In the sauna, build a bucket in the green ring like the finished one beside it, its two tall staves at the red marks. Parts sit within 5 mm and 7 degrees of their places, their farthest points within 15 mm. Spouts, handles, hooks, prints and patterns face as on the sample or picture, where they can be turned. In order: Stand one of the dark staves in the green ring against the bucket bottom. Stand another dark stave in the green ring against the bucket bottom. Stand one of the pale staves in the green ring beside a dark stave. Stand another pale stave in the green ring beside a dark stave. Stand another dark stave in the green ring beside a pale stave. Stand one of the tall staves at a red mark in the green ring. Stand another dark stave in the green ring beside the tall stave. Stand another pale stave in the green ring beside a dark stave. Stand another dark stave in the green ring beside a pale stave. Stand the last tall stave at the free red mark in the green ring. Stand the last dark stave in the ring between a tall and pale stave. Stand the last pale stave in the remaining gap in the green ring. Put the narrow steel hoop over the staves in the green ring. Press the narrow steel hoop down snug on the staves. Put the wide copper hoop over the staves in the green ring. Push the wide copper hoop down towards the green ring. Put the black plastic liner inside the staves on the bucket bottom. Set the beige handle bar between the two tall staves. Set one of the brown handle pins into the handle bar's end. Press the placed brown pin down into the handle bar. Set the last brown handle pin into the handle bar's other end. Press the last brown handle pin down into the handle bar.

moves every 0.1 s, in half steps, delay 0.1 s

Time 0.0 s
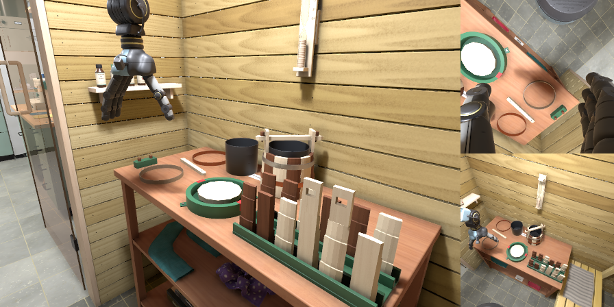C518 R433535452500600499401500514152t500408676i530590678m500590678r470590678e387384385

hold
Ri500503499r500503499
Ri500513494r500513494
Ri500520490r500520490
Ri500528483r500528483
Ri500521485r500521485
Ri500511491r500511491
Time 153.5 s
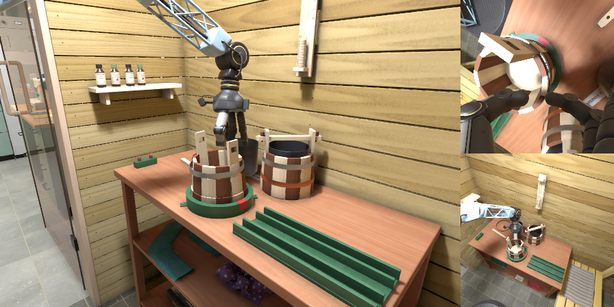C518 R497564459493597477530524592025t500475658i530623658m500523660r470625657e415439425

hold
hold
R500504500
R500508500
R498512500
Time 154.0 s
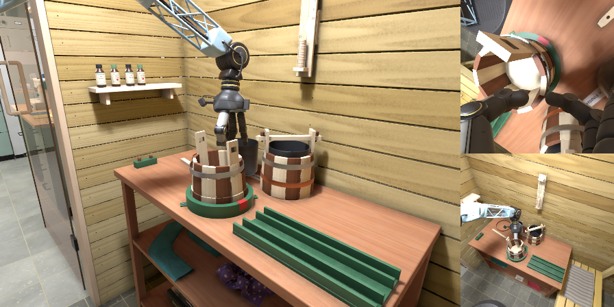C518 R497564460493597477530524592025t500475658i530623658m500523660r470625657e415439425

R498512500
R498512500
R500512500
R500512498
R498510498
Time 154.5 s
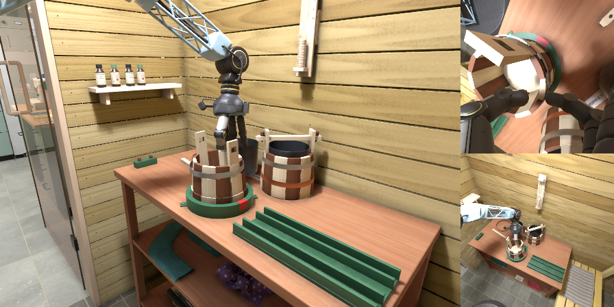C518 R497567460493597477530524592025t500475658i530623658m500523660r470625657e416441426

R498510498e495504505
R498512498
R500512500
R502512500
R500514498
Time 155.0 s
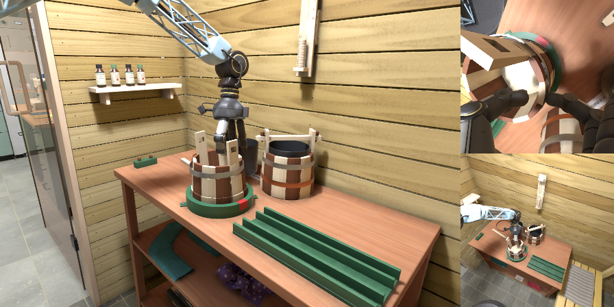C518 R497570459493597477530524592024t500475658i530623658m500522659r470625657e416442427

R500516498
R500516498500500500500m500502503
hold
Rm500505506
Rm500507507
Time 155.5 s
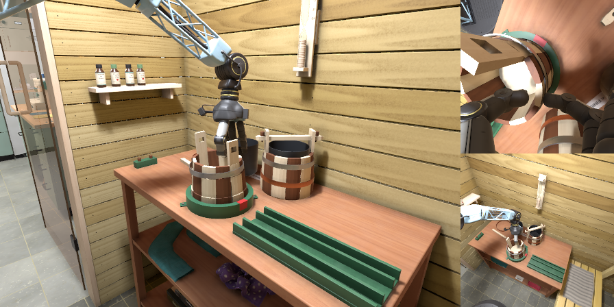C518 R497571460494597478530523593020t500475658i530623658m500518656r470625657e416443427

hold
Rm500509508
R501514496m500510508
R501518496m500510509
R501522496m500511509
Rm500512510
R499522494m500514511
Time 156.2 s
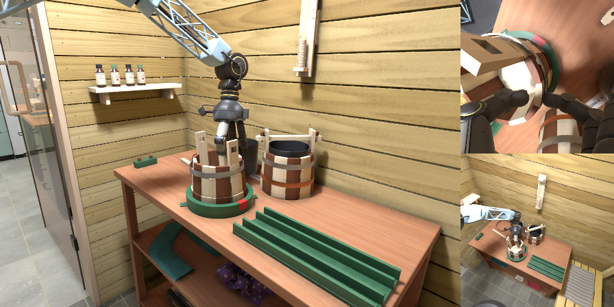C518 R497571460494597478530523593020t500475658i530623658m500518656r470625657e416443427

Rm500515511
Rm500516512
Rm500517512
Rm500519512
R499526494m500520513
R499528494496500503500m500520513
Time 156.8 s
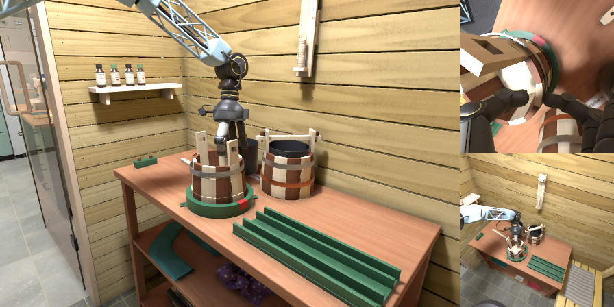C518 R497571460494597478530523593020t500475658i530623658m500519657r470625657e416443427

R497530494m500521513
R495530495m500521512
R494528497
Rm500523513
hold
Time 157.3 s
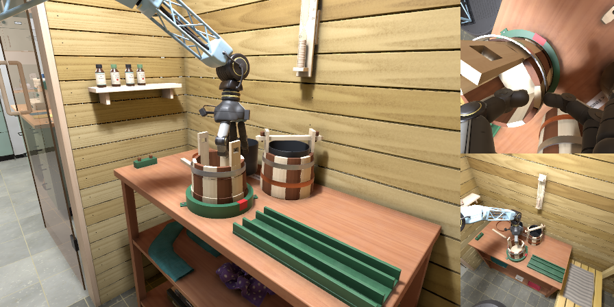C518 R498572460493597478530523593021t500475658i530623658m500519658r470625657e417444427

Rm500524513
hold
Rm500525512
R494522497m500526512
R494512497
R494500499m500526512
R496494503
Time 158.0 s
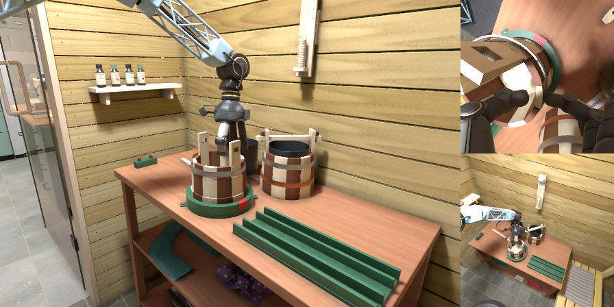C518 R497571460493597478530523593024t500475658i530623658m500522659r470625657e417443426

R499494510
R504496517m500515506
R502486512m500494497
R499464494504500499500m500482492
R492458469513500496500m500482492e473440472
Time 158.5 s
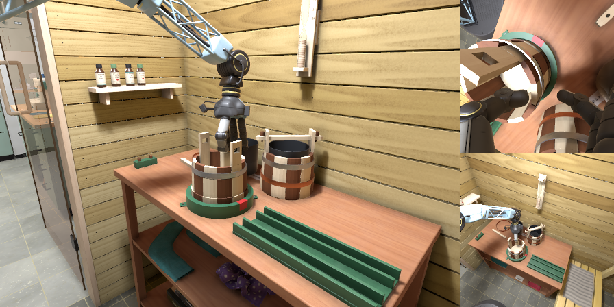C518 R497568462493597476529525592043t500475658i530623658m500541669r470625657e416443427

R482466441521500493500m500489495e466414453
R474480424527500492500e471402432
R473486412532500490500m500498499e480398409
R474486408534500490500m500499499e480408407
R472488410534500490500e484420407
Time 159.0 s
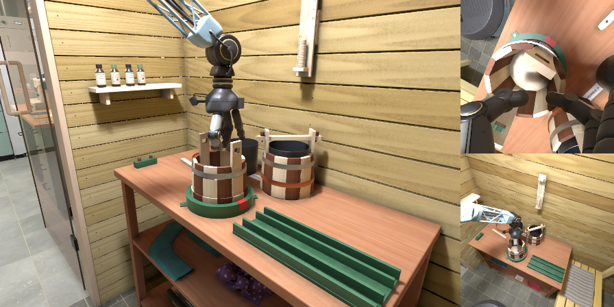C518 R493561448499600496530504595025t500475658i530623658m500523661r470625657e410422413

R473490416532500490500e495430400
R478500424527500492500e508448406
R487518448517500494500e523474432
R491530475508500499500
R497522494504500501500
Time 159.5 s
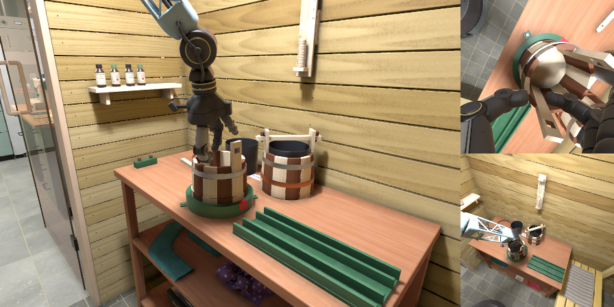C518 R487561428507598521529478593024t500475658i530623658m500523660r470625657e410407390

hold
hold
hold
hold
hold
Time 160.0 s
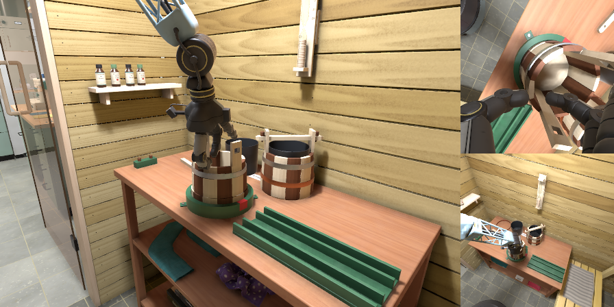C518 R487564428507597522529476593024t500475658i530623658m500523660r470625657e412407388

R500504500
R500508500
R500512500
R498512500
R498512500
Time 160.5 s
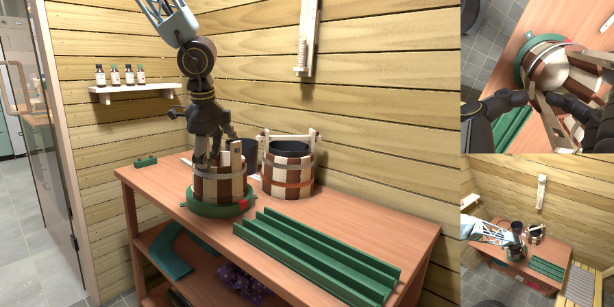C518 R487565428507597522529477593024t500475658i530623658m500523660r470625657e413408388

R500512500
R500512500
R502512502
R502512502
R502512502
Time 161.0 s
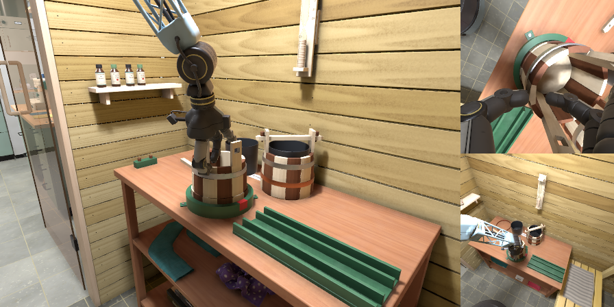C518 R487568428507597522529477593024t500475658i530623658m500523660r470625657e415409389

R500512502
R498510500
R498510500
R500510500
R500512500
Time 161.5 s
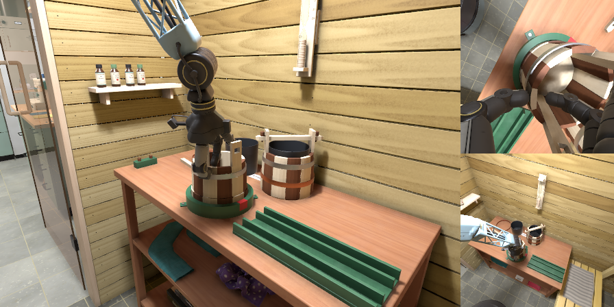C518 R487571428507597522529477593024t500475658i530623658m500523660r470625657e417411389

R500512500
hold
hold
R498498498t500497503m500499500
R497490494t500501502m500497500
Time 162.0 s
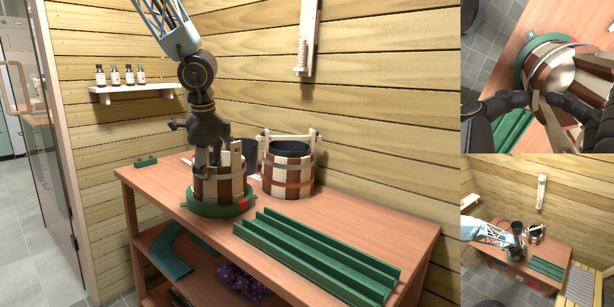C518 R487572428507597522529477593022t500477656i530623658m500523660r470625657e418411389

R496486485t500499501i500501499m500497499
R496478483t500504498i500498501m500491496r500497503
R497452490t500508497i500494505m500487494r500493506
R498426498t500500501i500503497m500501502r500500499
R497408504t500499502r500503497
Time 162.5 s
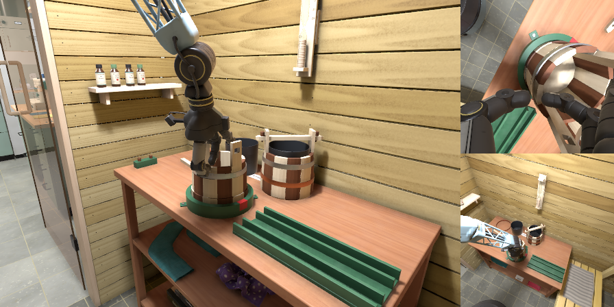C518 R486566425507597523529476593012t500479656i530618663m500514657r470622660e414407386

R499408510i500509492m500507504
R499420538498496502500i500505496
R497440570494492501500i500505496m500501500e462498531
R495468598492490501500e477516555
R494492610492490503500e491530567
